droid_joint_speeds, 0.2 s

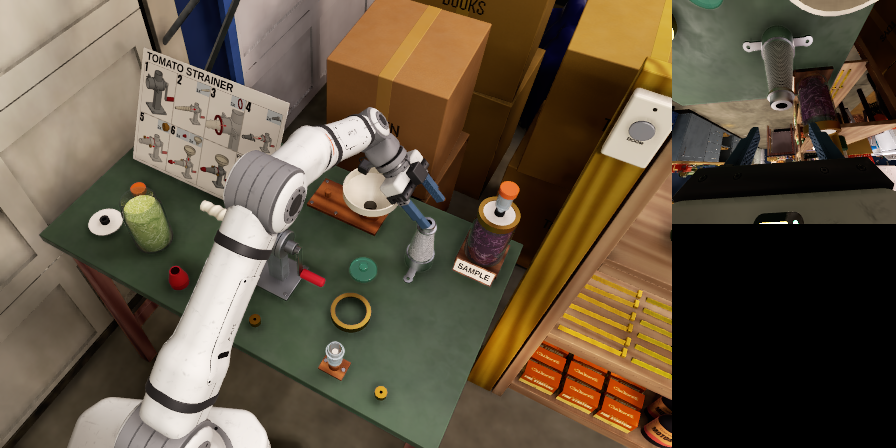R joints 24 46 76 -51 68 114, 590 -409 195, -28 -66 -69, 92 -40 0, 70. Torso joints 489. Camera -137 -260 1111, 59 4 -81, 9 -100 2

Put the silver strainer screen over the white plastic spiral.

[0.00, 0.07, 0.02, -0.03, -0.05, 0.08, 0.37, 0.000]
